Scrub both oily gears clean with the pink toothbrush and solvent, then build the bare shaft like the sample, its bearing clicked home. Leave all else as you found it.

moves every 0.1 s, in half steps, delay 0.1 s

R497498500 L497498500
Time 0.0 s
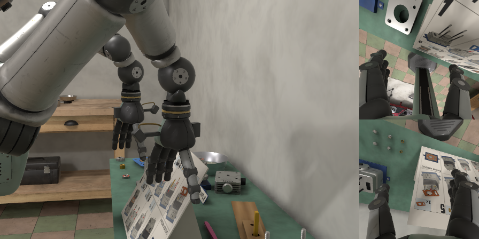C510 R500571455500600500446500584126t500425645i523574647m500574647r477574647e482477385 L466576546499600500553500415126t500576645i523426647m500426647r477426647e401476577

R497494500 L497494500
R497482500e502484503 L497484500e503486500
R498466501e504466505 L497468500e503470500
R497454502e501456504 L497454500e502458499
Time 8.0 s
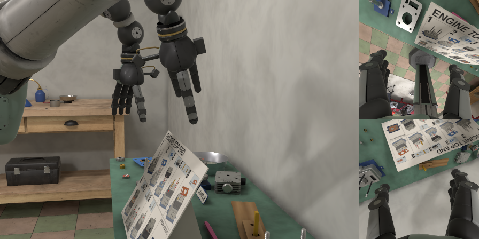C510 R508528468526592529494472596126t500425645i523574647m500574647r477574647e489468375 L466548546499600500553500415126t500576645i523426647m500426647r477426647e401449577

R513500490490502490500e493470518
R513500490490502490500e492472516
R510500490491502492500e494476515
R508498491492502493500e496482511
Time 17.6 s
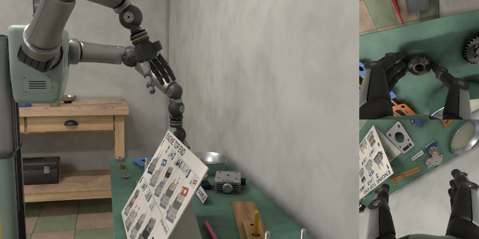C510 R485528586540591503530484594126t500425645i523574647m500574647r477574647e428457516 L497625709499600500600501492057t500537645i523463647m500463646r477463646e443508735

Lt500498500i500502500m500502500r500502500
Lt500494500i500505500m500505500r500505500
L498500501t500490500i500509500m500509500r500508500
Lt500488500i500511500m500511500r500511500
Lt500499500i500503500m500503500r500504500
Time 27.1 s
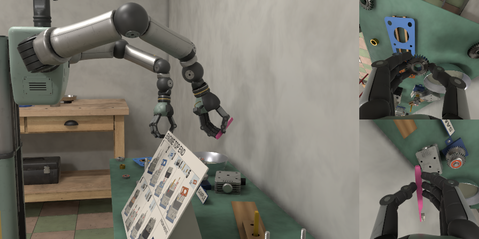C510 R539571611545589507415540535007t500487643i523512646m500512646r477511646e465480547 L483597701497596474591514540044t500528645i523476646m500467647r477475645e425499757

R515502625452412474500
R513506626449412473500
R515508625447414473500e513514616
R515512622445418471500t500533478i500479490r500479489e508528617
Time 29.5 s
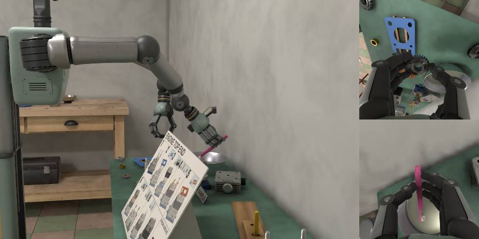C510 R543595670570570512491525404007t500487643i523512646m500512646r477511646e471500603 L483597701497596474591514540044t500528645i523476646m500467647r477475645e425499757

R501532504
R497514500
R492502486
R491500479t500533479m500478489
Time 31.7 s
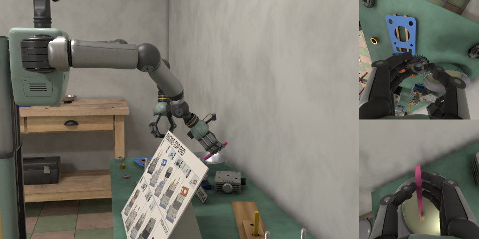C510 R543600669570570512491525404007t500487643i523512646m500512646r477511646e471507601 L482596700497596473589515542044t500529645i523476646m500467647r477475645e425500757

R494440492506496505500 L491476449486474508500
R492422486512492513500 L488470431481464515500
R486410478521488521500t500532480i500478489 L485464414476456521500
R478410464530484530500 L484460404474452525500e505522496
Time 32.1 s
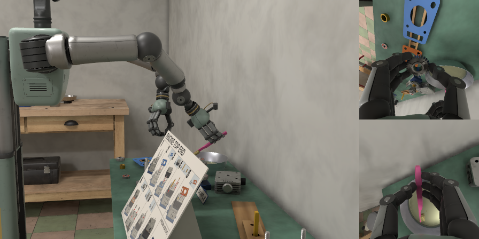C510 R542586668564574520493531405007t500487643i523512646m500512646r477511646e473498593 L481591688496592460576528558044t500529645i523476646m500467647r477475645e425502758

R466418453537480535500 L484458399475452529500e508522491
R459432443542476538500 L484458399473452531500e508526494
R452452441545476539500 L484460409474458532500
R456466446540478533500 L486464425478466527500
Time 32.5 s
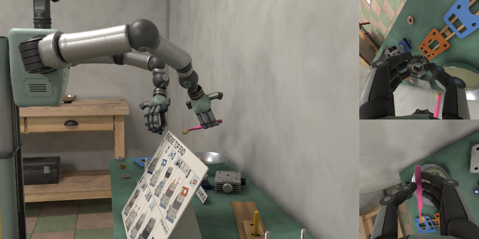C510 R534570658540578549496555416007t500487643i523512646m500512646r477511646e472490564 L477582666495582442543554572044t500529645i523476646m500467647r477475645e425507757

R458486449533482527500 L488476438483472523500
R467496463525486519500 L493482458486480518500
R476500475517492512500 L493486475491488512500
R477502490508496507500 L496492488495494506500
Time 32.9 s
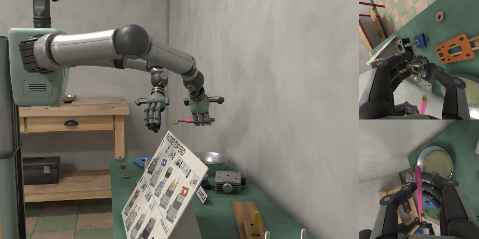C510 R526567649520570569494571430007t500487643i523512646m500512646r477511646e466495542 L476577654494573432520567571044t500529645i523476646m500467647r477475645e426512756

R470500500502498503500
R455502507
R443504508
R436504508e494496489
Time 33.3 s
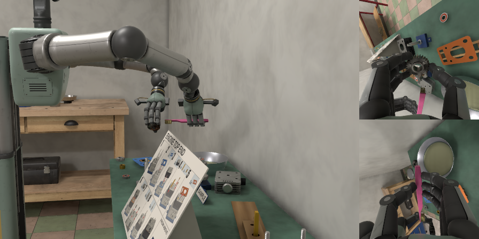C510 R518568649518569570493572431007t500487643i523512646m500512646r477511646e464496538 L476577653493572431517569571044t500529645i523476646m500467647r477475645e427513756

R434504510
R448502507
R462502503
R482500503
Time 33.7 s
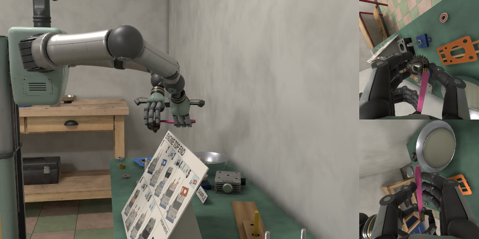C510 R507569651518569570493572431007t500487643i523512646m500512646r477511646e463496535 L475577653493572431517569571044t500529645i523476646m500467647r477475645e427513756

R491500502
hold
hold
hold
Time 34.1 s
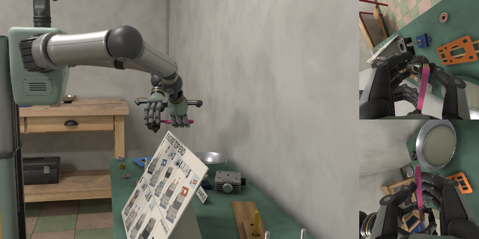C510 R505569651518569570493572431007t500487643i523512646m500512646r477511646e462496534 L476577653493572431517569571044t500529645i523476646m500467647r477475645e427513756

hold
R498498501
hold
R497498502
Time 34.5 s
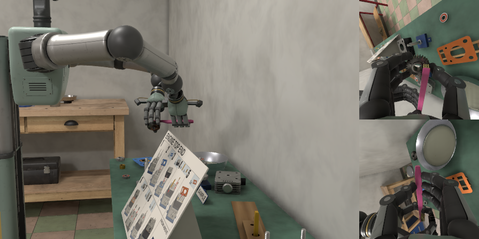C510 R505569651518569570493572431007t500487643i523512646m500512646r477511646e462496535 L475577653493572431517569571044t500529645i523476646m500467647r477475645e427513756

hold
hold
hold
R499502496
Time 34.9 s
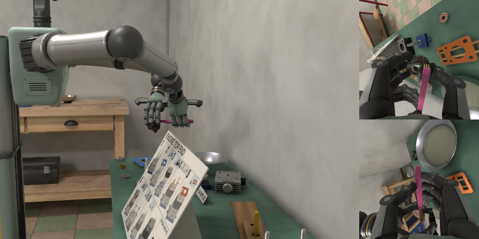C510 R505569652518569570493572431007t500487643i523512646m500512646r477511646e462496535 L475577653493572431517569571044t500529645i523476646m500467647r477475645e427513756

R503506490
R505512484
R505514481
R505512484t500532481i500478488m500477488r500479489
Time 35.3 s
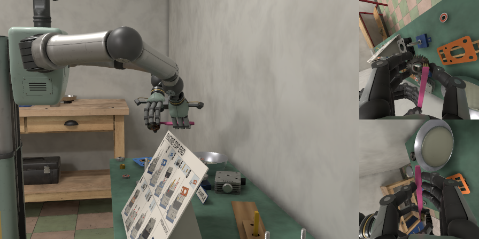C510 R506571649518569570493572431007t500487643i523512646m500512646r477511646e462497534 L475577653493572431517569571044t500529645i523476646m500467647r477475645e427513756

R503508488
R500504493
R499500496i500476488m500478489r500481491 L497496502
R499498498 Li500504498r500505499
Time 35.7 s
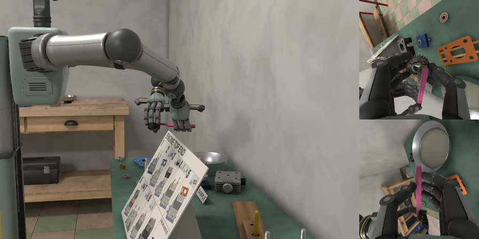C510 R507573647518569570492572431007t500486644i523513646m500511645r477509645e461498532 L476577653493572431517569571044t500529645i523477646m500467647r477475645e427513755

hold
R496498501
R488498501
R483496501
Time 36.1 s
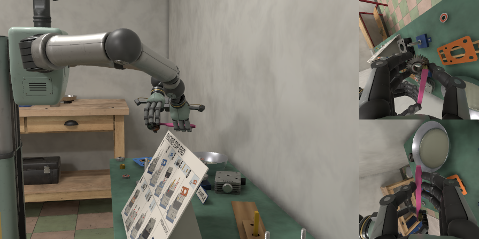C510 R507573647518569570492572431007t500486644i523512646m500511645r477509645e461498532 L475577653493572431517569571044t500529645i523477645m500467647r477475646e427513755

R500494497
R519494495
R494496499
R464500505
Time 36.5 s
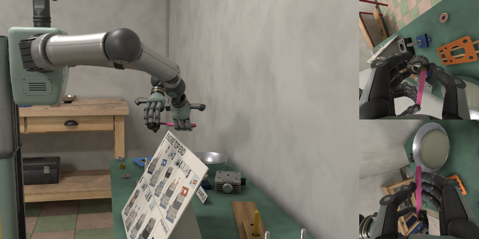C510 R508572647518569570492572431007t500486644i523512646m500511645r477509645e461498532 L475577653493572431517569571044t500529645i523477645m500467647r477475646e427513756

R488498501
R525496493
R508498497
R469502506e500494500
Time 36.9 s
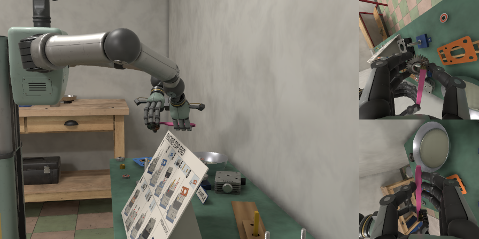C510 R508572647518569570493572431007t500486644i523512646m500511645r477509645e461498532 L475577653493572431517569571044t500529645i523477645m500467647r477475646e427513756

R488500501e501496502
R525496493e506500511
R506498498e502502503
R469500506e500500500
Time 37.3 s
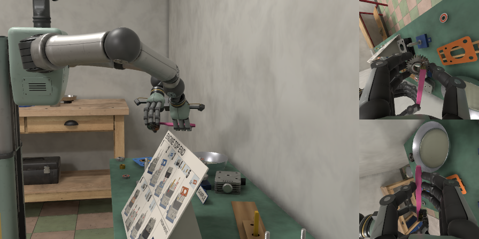C510 R508572647518569570493572431007t500486644i523512646m500511645r477509645e461498532 L475577653493572431517569571044t500529645i523477645m500467647r477475646e427513756

R488500501 Lt500483495i500503500r500506499
R525496493
R506498498
R471500505
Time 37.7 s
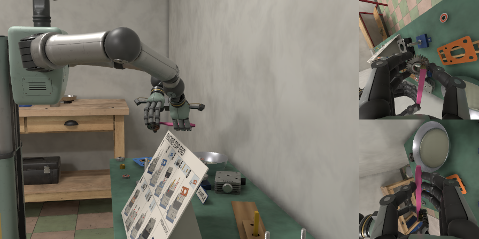C510 R508572647518569570492572431007t500486644i523512646m500511645r477509645e461498532 L475577653493572431517569571044t500529645i523477645m500467647r477475646e427513756

R488500501
R526496495
R508498497
R468500504
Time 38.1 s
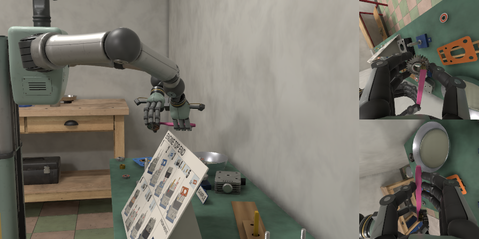C510 R508572647518569570493572431007t500486644i523512646m500511645r477509645e461498532 L475577653493572431517569571044t500529645i523477645m500467647r477475646e427513755

R488500501
R526496495
R506498498
R468502504
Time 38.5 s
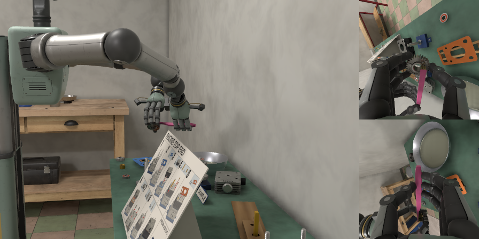C510 R508572647518569570493572431007t500486644i523512646m500511645r477509645e461498532 L475577653493572431517569571044t500529645i523477645m500467647r477475646e427513755

R488500501e501496502
R526496495e507494512
R508496497e502498503
R471500505e499502498
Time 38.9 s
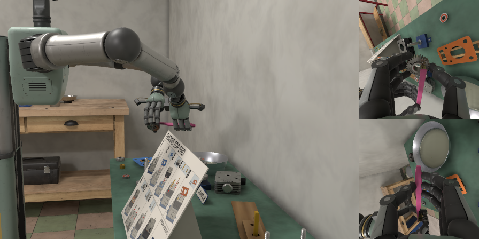C510 R508572647518569570493572431007t500486644i523512646m500511645r477509645e461498532 L475577653493572431517569571044t500529645i523477645m500467647r477475646e427513756

R488500501e501500502
R525496493
R506496498i500476487r500483491
R469502506
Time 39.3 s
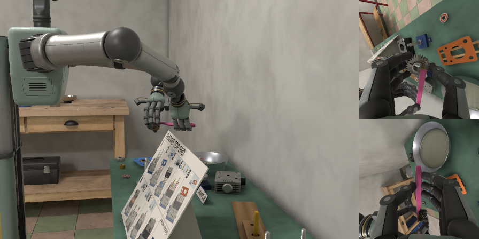C510 R508572647518569570493572431007t500486644i523512646m500511645r477509645e461498532 L475577653493572431517569571044t500529645i523477645m500467647r477475646e427513756

R488500501
R526496495
R508498497
R468500504
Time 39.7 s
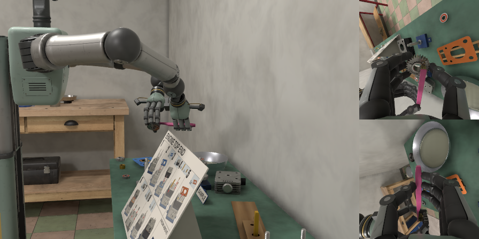C510 R508572647518569570492572431007t500486644i523512646m500511645r477509645e461498532 L475577653493572431517569571044t500529645i523477645m500467647r477475646e427513756

R488498501
R528496494
R508498497
R469502506
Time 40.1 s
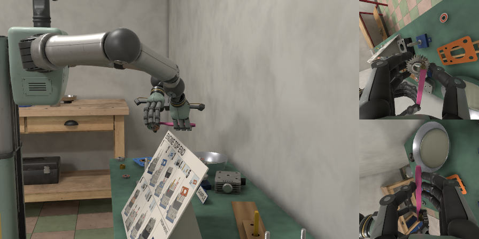C510 R508572647518569570493572431007t500486644i523512646m500511645r477509645e461498532 L475577653493572431517569571044t500529645i523477645m500467647r477475646e427513756

R488500501e501496502
R525496493e507494512
R508498497e502498503
R469502506e500500500
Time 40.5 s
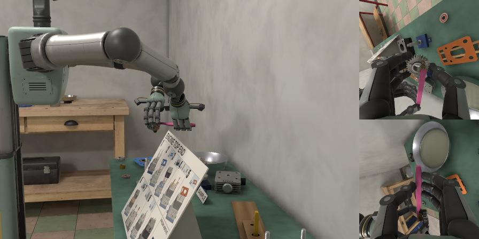C510 R508572647518569570492572431007t500486644i523512646m500511645r477509645e461498532 L475576653493572431517569571044t500529645i523477645m500467647r477475646e427513756

R488500501
R526494495
R506498498
R471500505
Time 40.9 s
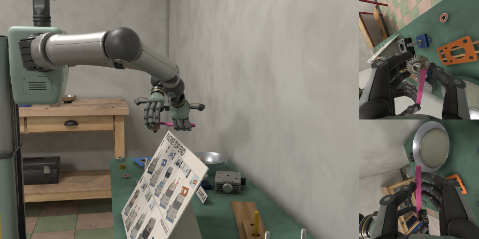C510 R508572647518569570492572431007t500486644i523512646m500511645r477509645e461498532 L475577653493572431517569571044t500529645i523477645m500467647r477475646e427513755

R488500501
R525496493
R506498498
R469500506
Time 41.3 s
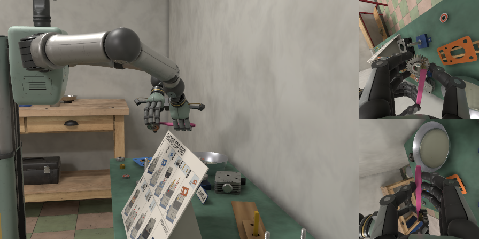C510 R508572647518569570493572431007t500486644i523512646m500511645r477509645e461498532 L475577653493572431517569571044t500529645i523477645m500467647r477475646e427513755

R490500500
R528496494
R521498494
R488500501
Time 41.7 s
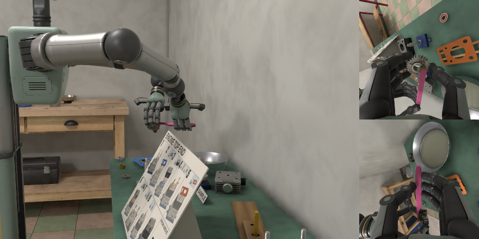C510 R508572647518569570493572431007t500486644i523512646m500511645r477510645e461498532 L475577653493572431517569571044t500529645i523477645m500467647r477475646e427513755

R480500503
hold
hold
hold
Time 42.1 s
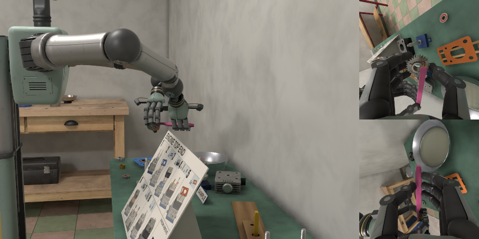C510 R506572647518569570493572431007t500486644i523512646m500511645r477509645e461499532 L475577653493572431517569571044t500529645i523477645m500467647r477475646e427513755

R493500500
R488500501
R508498497
R525496493
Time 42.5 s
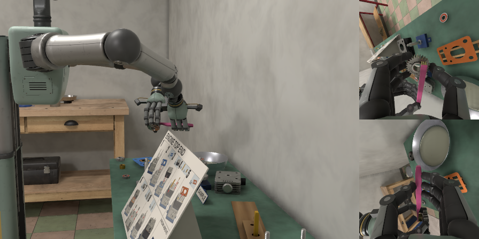C510 R505572647518569570493572431007t500486644i523512646m500511645r477509645e461499531 L475577653493572431517569571044t500529645i523477645m500467647r477475646e427513755

R499498498e503492508
R465500507e499496498
R487498502e501502502
R525496493e506502511
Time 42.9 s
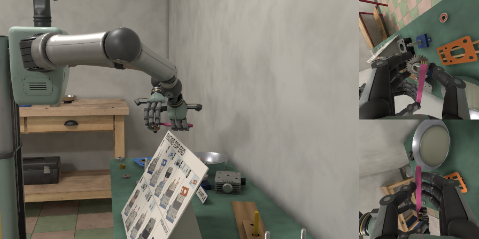C510 R504572647518569570493572431007t500486644i523512646m500511645r477509645e461498532 L475577653493572431517569571044t500529645i523477645m500467647r477475646e427513755

R506498498e502500503
R469502506e499502498
R488498501e501500502
R528496494e506500508 Li500502499r500507497
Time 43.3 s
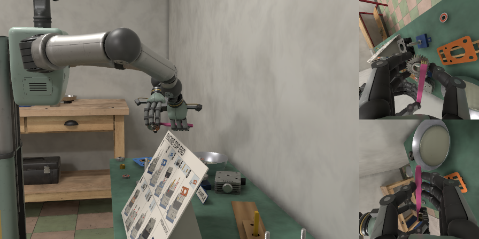C510 R504572648518569570493572431007t500486644i523512646m500511645r477509645e461498532 L476577653493572431517569571044t500529645i523477645m500467647r477475646e427513756

R522496496e505500506
R490502500e501502502
R481500502
Rt500533480i500476487r500484493
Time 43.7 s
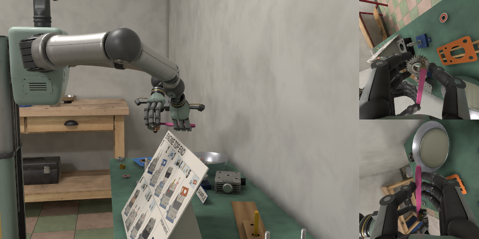C510 R507572647518569570492572431007t500486644i523512646m500511645r477509645e461498532 L476577653493572431517569571044t500529645i523477645m500467647r477475645e427513755

hold
hold
R505490506
R513480510
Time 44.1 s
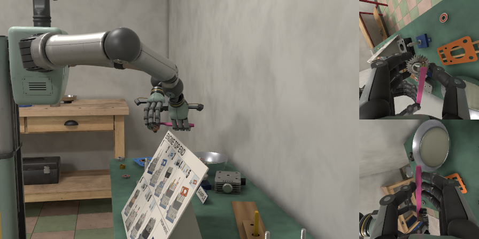C510 R506572647518569570492572431007t500486644i523512646m500511645r477509646e461498532 L475577653493572431517569571044t500529645i523477645m500467647r477475645e427513755

R534474509
R554474504r500481491
R568480496
R572486493
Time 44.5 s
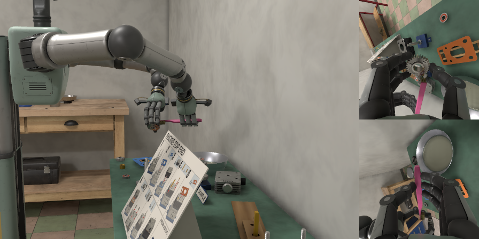C510 R515567648518569570493572431007t500486644i523511645m500511645r477511646e463496535 L475577653493572431517569571044t500529645i523477645m500467647r477475645e427513756

R560490492
R536492495
R518494497 Li500502500m500518495r500506499
hold
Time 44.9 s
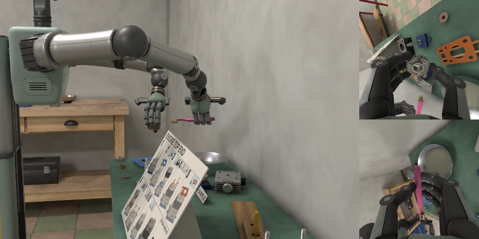C510 R527566647518569570493572431007t500486644i523511645m500511645r477511646e465496540 L476577653493572431517569571044t500529645i523477645m500467647r477475645e427513756

hold
hold
L488502504503500498500
L477508510506500498500
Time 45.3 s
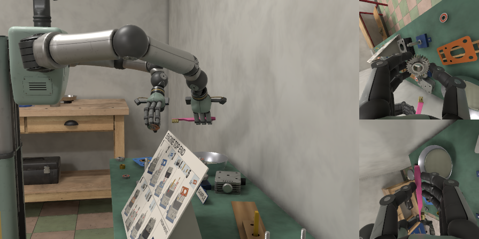C510 R527566647518569570493572431007t500486644i523511645m500511645r477511646e465496540 L475577653493573431518568571043t500529645i523477645m500468647r477475645e427513756

L463516518510500497500
Ri500478489r500480490 L451524528513502498500
L447532543518504497500
L451538558522504496500
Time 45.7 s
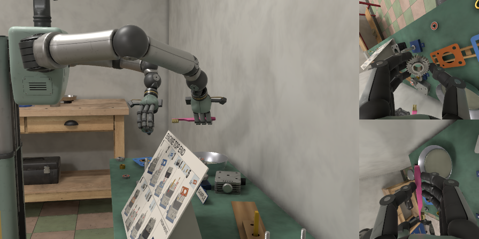C510 R527566647518569570493572431007t500486644i523511645m500511645r477511646e465496540 L467581658494578438520562576043t500529645i523477645m500468647r477475645e423513759

L467542568526504495500
L482546579528504494500
L508546587528504494500
L534546587529504495500
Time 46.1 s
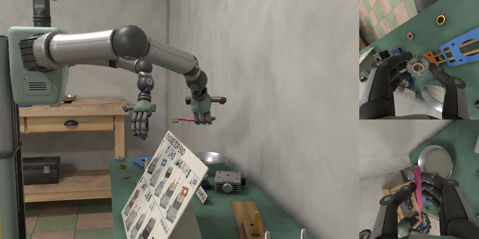C510 R527566647518569570493572431007t500486644i523511645m500511645r477511646e465496540 L461592674496589454524546586043t500529645i523477645m500468647r477475645e418511763

L556548583529504495500e529484478
L568548576528504497500
L579550571529504495500
L583552563529504495500
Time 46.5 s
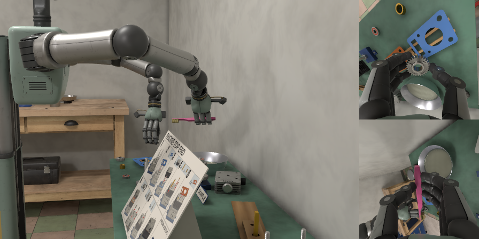C510 R527566647518569570493572431007t500486644i523511645m500511645r477511646e465496540 L475603692498596473528526592043t500529645i523477645m500468647r477475645e422509760

L584554554528504497500
L579558548525504496500
L566556538520504497500
L552550528518502497500
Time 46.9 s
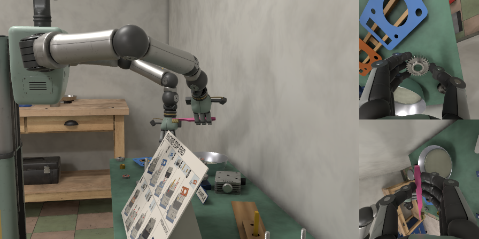C510 R527566647518569570493572431007t500486644i523511645m500511645r477511646e465496540 L492615705499600492532508594043t500529645i523477645m500468647r477475645e434512747

L536540521513502498500
L521532511
L511522504503500498500
L500514500t500487497m500513497r500504499
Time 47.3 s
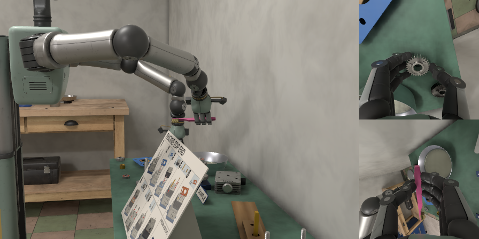C510 R527566647518569570493572431007t500486644i523511645m500511645r477511646e465495540 L500624709500600499533501594044t500529645i523477645m500468647r477475645e440516738

Lt500496499i500501500m500505499r500501500
Ri500479490r500480489 L497500500t500501500i500499500m500499500r500499500
hold
Li500498500r500499500
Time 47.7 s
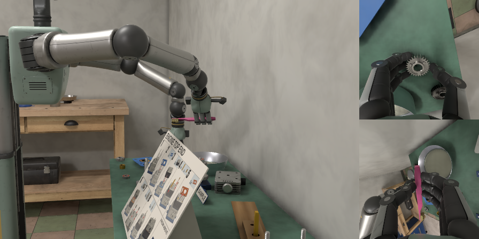C510 R527566647518569570493572431007t500486644i523511645m500511645r477510646e465495540 L500625709501600500533500594047t500531645i523476646m500466647r477474646e440517737

Lt500501500m500499500r500499500
Lt500503500i500496500m500497500r500497500
Lt500507499i500491500m500492500r500492500
Lt500510500i500488501m500488500r500489501
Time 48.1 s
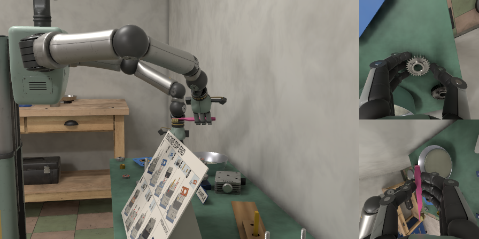C510 R527566647518569570493572431007t500486644i523511645m500511645r477510646e465496540 L500625709500600500533500594050t500532645i523473646m500465646r477472646e440517737

Lt500508500i500490501m500488500
Lt500504500m500491500
Li500496500r500497500
Lm500502500
